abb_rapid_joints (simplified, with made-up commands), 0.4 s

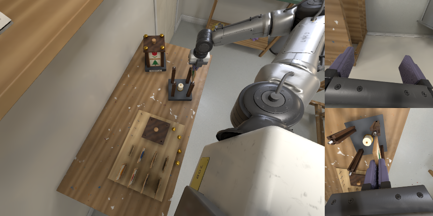R joints 74 106 -106 119 76 -61 -101, 247 -564 272, 2 -3 -100, -89 -45 0, 4. L joints 76 101 -103 122 77 -66 23, 279 518 287, 0 0 -100, 0 100 0, 94. Torso joints 617. Base. Head -62 68. Camera 186 -50 860, 17 -33 -93, -89 -46 0
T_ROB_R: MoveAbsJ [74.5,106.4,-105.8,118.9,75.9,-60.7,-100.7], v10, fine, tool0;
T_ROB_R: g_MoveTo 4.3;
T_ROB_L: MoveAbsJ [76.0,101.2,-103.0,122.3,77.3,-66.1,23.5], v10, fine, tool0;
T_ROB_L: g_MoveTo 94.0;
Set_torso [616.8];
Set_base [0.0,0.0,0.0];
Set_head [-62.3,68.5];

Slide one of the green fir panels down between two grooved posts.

T_ROB_R: MoveAbsJ [74.4,105.7,-105.7,116.9,79.2,-60.8,-103.4], v20, fine, tool0;
T_ROB_R: g_MoveTo 0.5;
Set_base [-0.1,-0.1,0.0];
